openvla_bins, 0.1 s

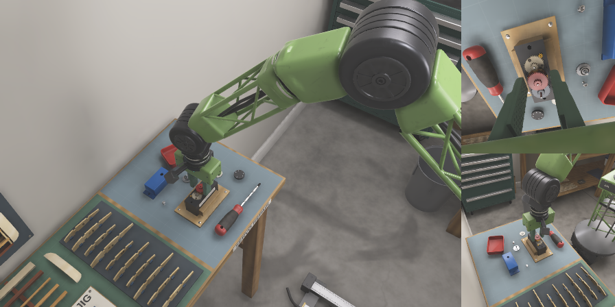R -80 94 1141, 1 62 79, -82 -45 36, 33. Base. Camera 1886, -1 -62 -79

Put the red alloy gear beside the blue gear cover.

128 128 128 128 128 128 1 128 128 128
